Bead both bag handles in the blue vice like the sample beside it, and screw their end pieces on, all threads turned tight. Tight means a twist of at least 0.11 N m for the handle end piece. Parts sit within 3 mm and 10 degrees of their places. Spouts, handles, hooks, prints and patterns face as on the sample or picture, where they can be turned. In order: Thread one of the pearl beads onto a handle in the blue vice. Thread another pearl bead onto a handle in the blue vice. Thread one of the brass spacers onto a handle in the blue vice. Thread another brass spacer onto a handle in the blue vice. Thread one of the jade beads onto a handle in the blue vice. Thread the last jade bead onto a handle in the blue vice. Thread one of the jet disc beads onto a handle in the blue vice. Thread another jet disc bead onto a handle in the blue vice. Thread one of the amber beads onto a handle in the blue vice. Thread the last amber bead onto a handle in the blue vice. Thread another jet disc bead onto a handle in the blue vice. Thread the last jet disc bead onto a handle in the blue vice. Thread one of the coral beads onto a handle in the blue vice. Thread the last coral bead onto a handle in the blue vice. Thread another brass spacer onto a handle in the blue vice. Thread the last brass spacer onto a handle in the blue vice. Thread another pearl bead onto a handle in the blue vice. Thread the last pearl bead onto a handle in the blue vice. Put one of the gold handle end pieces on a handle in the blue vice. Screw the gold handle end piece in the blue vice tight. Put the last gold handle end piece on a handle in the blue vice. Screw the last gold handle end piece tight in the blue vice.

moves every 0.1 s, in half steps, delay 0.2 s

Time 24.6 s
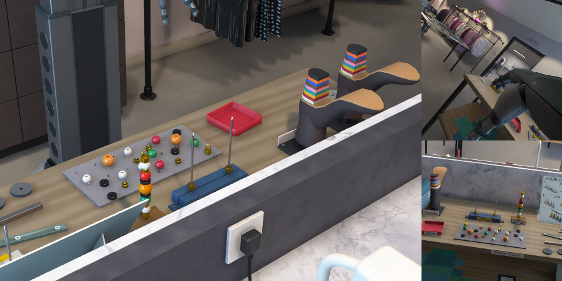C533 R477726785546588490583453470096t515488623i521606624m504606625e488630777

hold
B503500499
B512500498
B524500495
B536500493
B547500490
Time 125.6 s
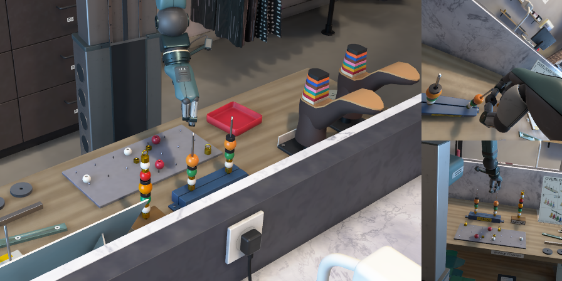C533 R492714599505600501521500402009t518530607i518563608m506545563e470582661

R504502484
hold
hold
R498508502
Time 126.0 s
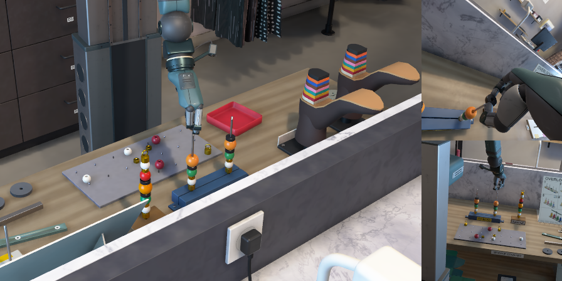C533 R494714592505600501521500402009t518530607i518563608m506545563e470585660

R498514504
R498518504
R500520502
R500524500500504498500
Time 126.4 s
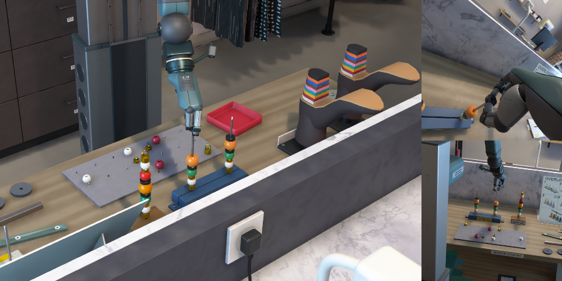C533 R493716593505600501521500402009t518530607i518563608m506545563e470586660

R500530500500506496500
R498530500500514490500
R498528500502520486500
R498526500502524482500
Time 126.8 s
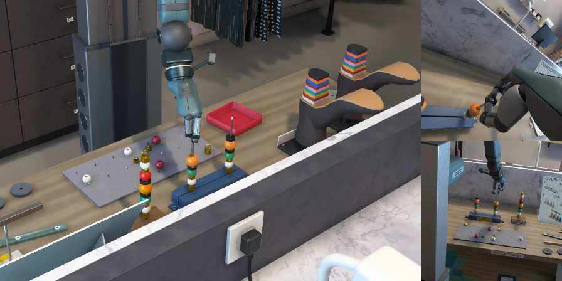C533 R493722593507600501518500402009t518530607i518563608m506545563e470592658

R498528502501526480500
R498530502498522482500
R498530502500516488500
R500528500500508494500t499504498
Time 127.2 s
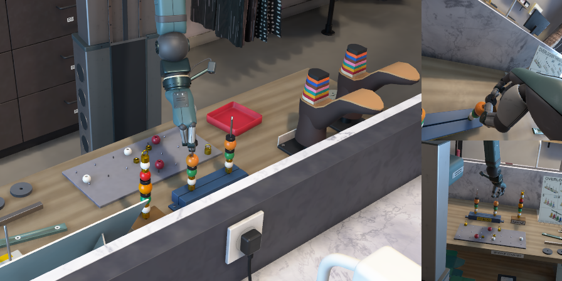C533 R494728593521598500500500400009t518530607i518563608m506545563e470597657

R500526500t499503498i501495498
R500516502t500501499i500498499
R500506500t500499500i500501500
Rt500496500i500503500
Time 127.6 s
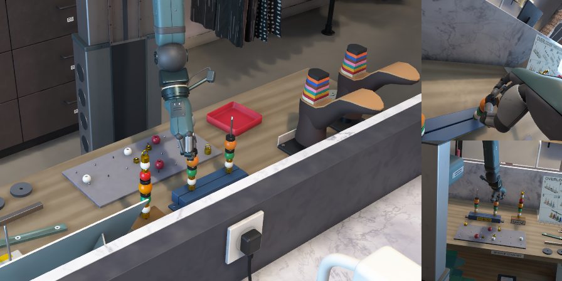C533 R494733593524597499494500400009t518530606i518563608m506545563e470602656

Rt500494500i500505500
Rt499492501i499508499m500499505
Rt499496500i499505500m500499506
Rm500500506
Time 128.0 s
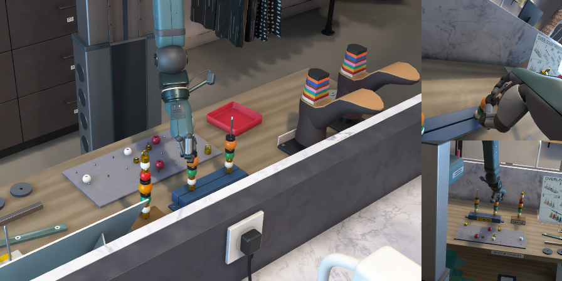C533 R494734593524597499495500400016t518525606i518568608m506545563e470603656

Rt500500501i500501502
Rt500495508i498508510m500500502
Rt502483516i498520516m500500503
Rt499473515i499527513m500499504
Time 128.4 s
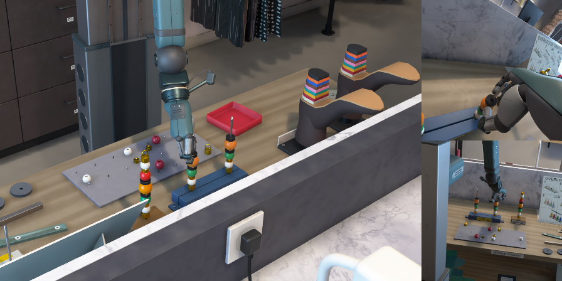C533 R494734593524597499495500400022t517522608i517573610m506544570e470603656

Rt500474507i501520505
Rt498483501i501509500m500500502
Rt498492499i500505499
hold
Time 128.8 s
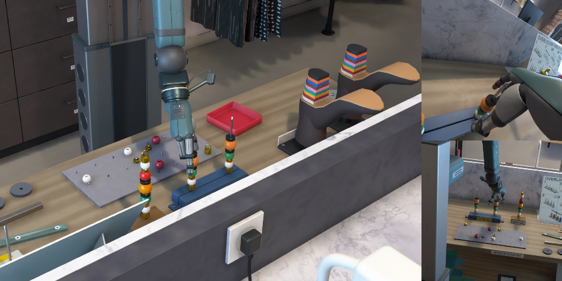C533 R494734593524597499495500400064t517493624i515601625m506543574e470603656

hold
R486500502500504500500
R474502505500506500500t500510501i500494501
R465504519500506500500t500516501i500487501
R461508537t500514501i500488501
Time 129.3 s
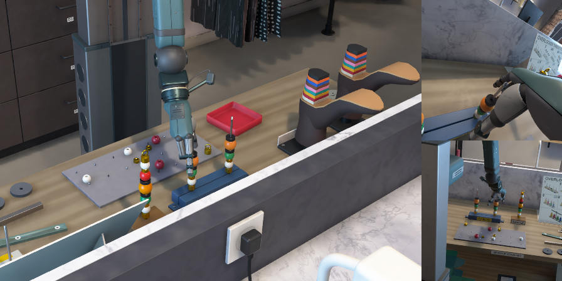C533 R493734593525597499494500400071t515488623i515604624m506544574e469602656

R460516565500504502500t500512500i500493499
R460522587t500513500i500492499
R461526599500502502500t500513500i500491500
R463528601500500502500t500511500i500489500
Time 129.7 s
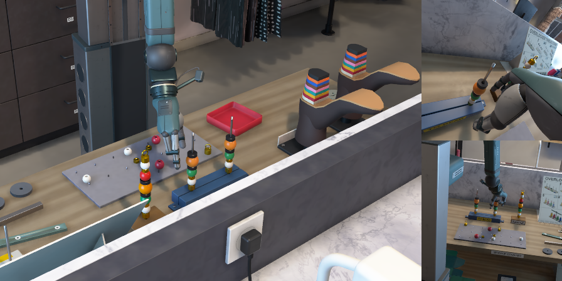C533 R484736604524597498490500401045t515507625i515589626m506544574e466601655

R465528603502500504500t500509500i500488500
R465526603t500499500i500496500
R465528603502500504500t500503499i500495499m500500499
R465528601t500503500i500495500m499500500
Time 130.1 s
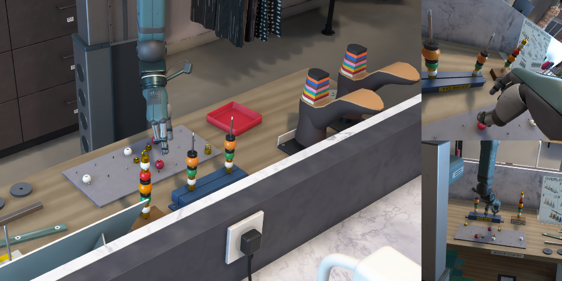C533 R477741623522597497490500401026t515519625i515577626m506544574e464603655

R467526593500502502500m500500501
R472522583500504502500t500501500i500498500m500500501
R478516559t500506499i501493499m500500499
R485510536t500501500i500499500m500501500
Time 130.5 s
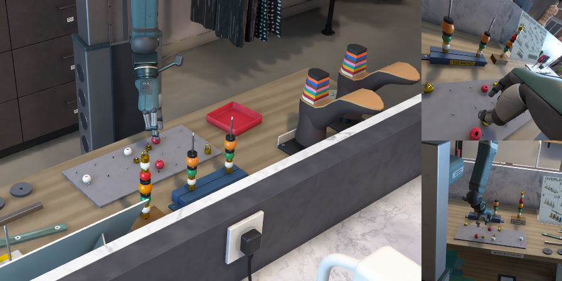C533 R468747646520598497488500401020t516522625i515571626m506543574e461613654

R492504518500502500500i500501500m500500501
Ri499503500m500500501
R500500500
hold
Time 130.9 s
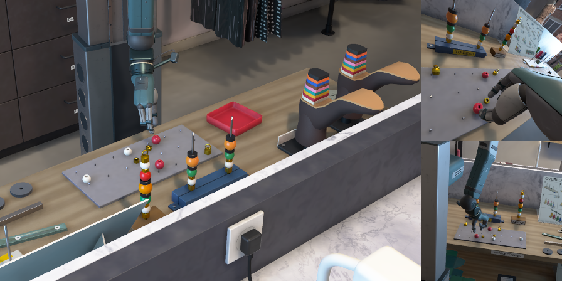C533 R466749653520598497487500401018t515524624i516570625m506544575e459615654

hold
R504508498
R506520498500498500500
R510534496500496500500
R510542496t500506500i500496500
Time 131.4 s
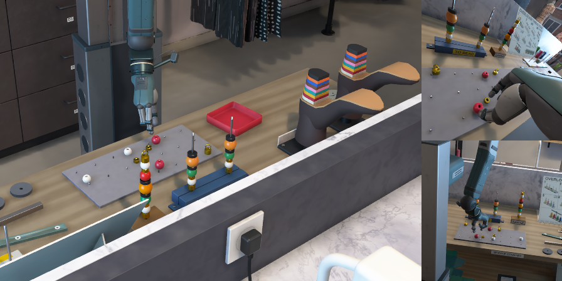C533 R466750653520598497487500401019t515523624i515570625m506544575e460617654

R506538498500498500500
R502526500t500505500i500496500
R500512500t500505500i500496500
Ri500496500
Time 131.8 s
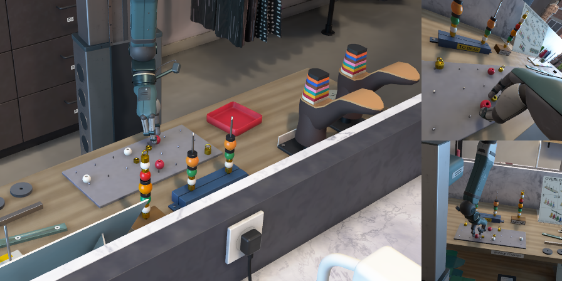C533 R468758652520598498489500401013t515528625i515568625m506544575e461623655

Rt500501499i500498499
R500502500t500506498i501494498m500500498
R500500500t501511497i502489497m500500497
R500488500t501512496i502489497m500500497
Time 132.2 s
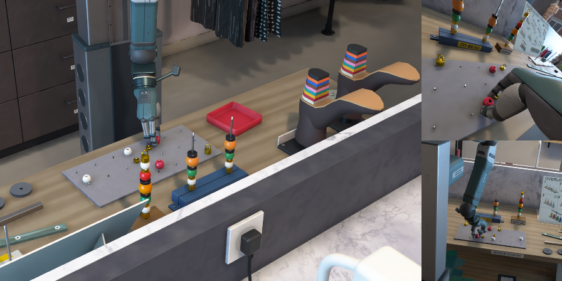C533 R468759652520598498489500401010t516530624i515566625m506544575e461625655

R502472498i501489497m500500497
R512448490500496500500t501512497i501489497m500500497
R525428479500492500500m500500497
R539418467500490500500m500500497
